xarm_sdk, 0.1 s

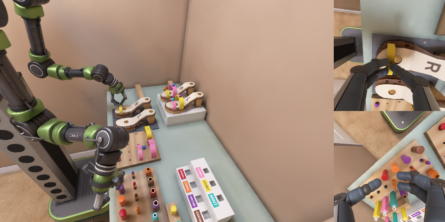R 300 -473 948, 0 1 -100, 58 81 0, 28, tips 0 -24 129, 12 22 130, -12 22 131. L 363 120 898, 1 0 -100, 100 0 1, 1, tips 0 10 145, 12 -9 145, -12 -8 145. Base. Camera 389 -747 1539, 25 72 -64, 95 -29 5
right.set_servo_cartesian([300.4, -473.1, 948.2, 179.8, -0.2, 144.3])
right.set_gripper_position(192)
right.move_thumb(0.0, -23.6, 129.3)
right.move_index(11.5, 21.9, 130.3)
right.move_middle(-11.5, 22.0, 130.6)
left.set_servo_cartesian([363.1, 120.4, 898.4, 179.4, 0.2, 90.1])
left.set_gripper_position(9)
left.move_thumb(0.0, 9.9, 144.7)
left.move_index(11.5, -8.8, 144.5)
left.move_middle(-11.5, -8.1, 144.6)
base.move(0.0, 0.0, 0.0)

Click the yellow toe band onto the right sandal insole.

right.set_servo_cartesian([301.5, -473.1, 948.5, 179.9, -0.3, 144.3])
right.move_thumb(0.0, -23.7, 128.8)
right.move_index(11.5, 22.3, 130.3)
right.move_middle(-11.5, 21.9, 130.7)
left.set_servo_cartesian([362.9, 120.2, 891.4, 179.6, 0.2, 90.2])
left.set_gripper_position(0)
left.move_thumb(0.0, 6.1, 143.3)
left.move_index(11.5, -7.7, 145.7)
left.move_middle(-11.5, -7.6, 145.3)
base.move(0.0, -0.1, 0.0)
